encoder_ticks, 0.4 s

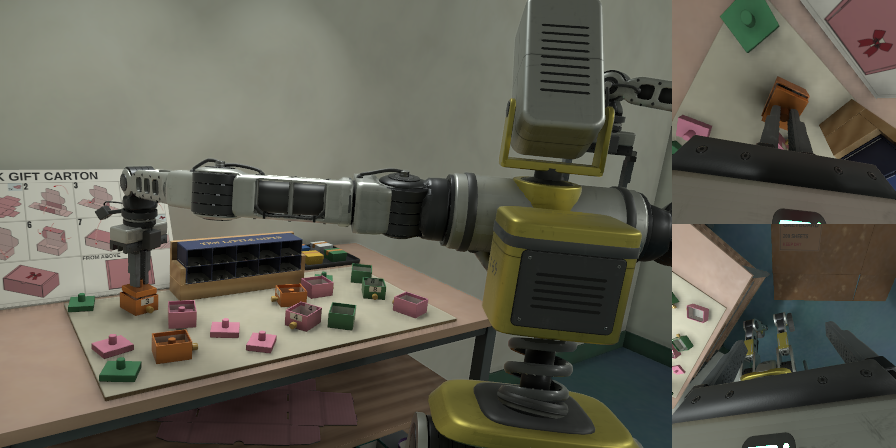R joints 148 45 -116 107 -48 97 -125, 352 -197 342, 0 0 -100, 0 -100 0, 110. L joints 94 97 -102 53 -86 83 -158, 226 736 75, 0 0 -100, 92 -39 0, 13. Torso joints 366. Base. Camera -832 280 490, 97 5 -23, 7 -99 9
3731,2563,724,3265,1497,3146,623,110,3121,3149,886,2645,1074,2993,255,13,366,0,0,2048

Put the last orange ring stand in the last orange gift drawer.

3732,2563,724,3266,1497,3146,623,110,3089,3140,831,2640,1130,2924,250,0,367,0,0,2048
